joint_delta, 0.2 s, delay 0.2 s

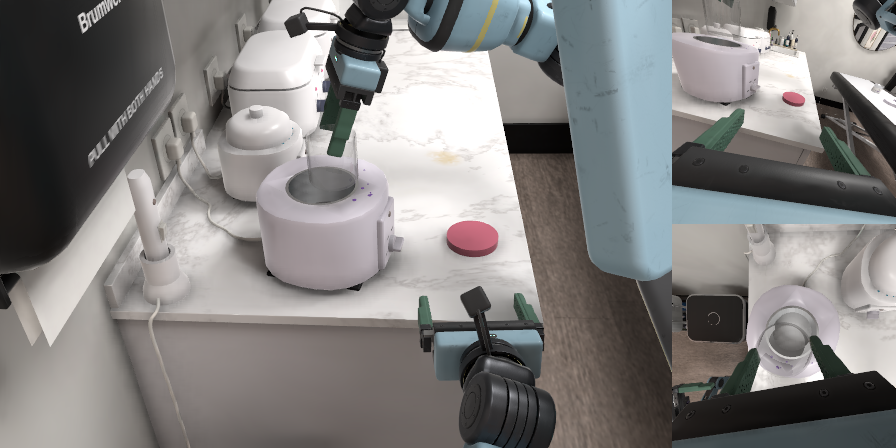R joints -14 110 67 92 104 -91 7, 517 -461 1109, 32 8 -94, 25 -97 0, 70. L joints 82 1 -75 114 -146 41 22, 330 -259 977, 9 -97 -21, -100 -9 -1, 105. Torso joints 369. Camera 394 373 1544, 12 -81 -57, -99 -11 -6

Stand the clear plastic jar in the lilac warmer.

R486530489452493518511489 L500500500500501499500500
